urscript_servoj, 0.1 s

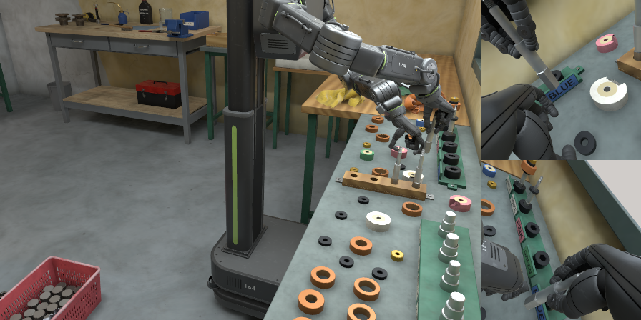R joints 76 51 -97 104 63 -40 23, 531 -148 144, -1 0 -100, 77 64 -1, 8, tips 13 29 104, 21 51 105, 5 49 105, -8 35 47, -19 35 43. L joints 32 2 -65 85 2 -70 68, 474 -124 47, -2 -21 -98, -100 8 0, 26, tips 13 -12 91, 13 -66 92, 5 -37 62, -9 -34 55, -18 -33 50. Torso joints 779. Base. Camera 442 -1351 563, -35 83 -43, 92 39 0
servoj([1.3264, 0.8897, -1.6858, 1.8091, 1.0988, -0.7054, 0.4020]) # right
rq_move(230) # right
set_thumb([0.013, 0.029, 0.104]) # right
set_index([0.021, 0.051, 0.105]) # right
set_middle([0.005, 0.049, 0.105]) # right
set_ring([-0.008, 0.035, 0.047]) # right
set_little([-0.019, 0.035, 0.043]) # right
servoj([0.5585, 0.0307, -1.1331, 1.4901, 0.0297, -1.2291, 1.1788]) # left
rq_move(172) # left
set_thumb([0.013, -0.012, 0.091]) # left
set_index([0.013, -0.066, 0.092]) # left
set_middle([0.005, -0.037, 0.062]) # left
set_ring([-0.009, -0.034, 0.055]) # left
set_little([-0.018, -0.033, 0.050]) # left
set_torso([0.779])
set_base([0.000, 0.000, 0.0000])

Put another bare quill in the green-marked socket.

servoj([1.3257, 0.6682, -1.6804, 1.5834, 1.1214, -0.6993, 0.3992]) # right
rq_move(255) # right
set_thumb([0.015, 0.043, 0.100]) # right
set_index([0.018, 0.043, 0.103]) # right
set_middle([0.005, 0.042, 0.102]) # right
set_ring([-0.008, 0.036, 0.047]) # right
set_little([-0.018, 0.035, 0.043]) # right
servoj([0.5502, 0.0074, -1.1459, 1.4638, 0.0107, -1.2166, 1.1916]) # left
rq_move(171) # left
set_little([-0.017, -0.033, 0.049]) # left
set_base([0.000, 0.000, -0.0001])
